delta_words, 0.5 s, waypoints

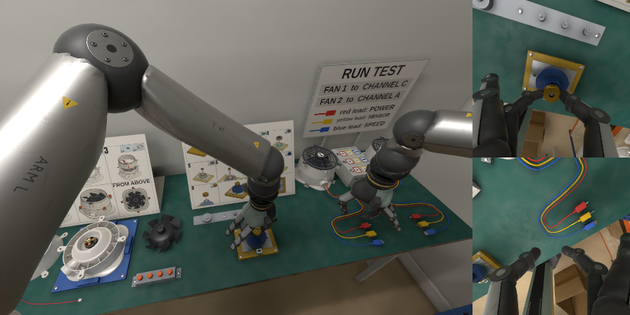R 361 524 320, 1 100 -1, 94 -1 -34, 34, tips 0 -27 145, 23 102 129, 0 25 147, -23 102 129. L 63 572 291, 0 100 -1, 94 0 35, 22, tips 0 21 144, 23 -87 141, 0 -18 146, -23 -87 141. Base. Camera 656, 0 68 74, 100 0 0

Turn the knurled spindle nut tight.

R right 0 open 1t500499500i500500500m500500500r500500500 L down 1 away 3 cw 65 tipright 1 close 14t500471486i500500500m500542475r500500500 B500500500
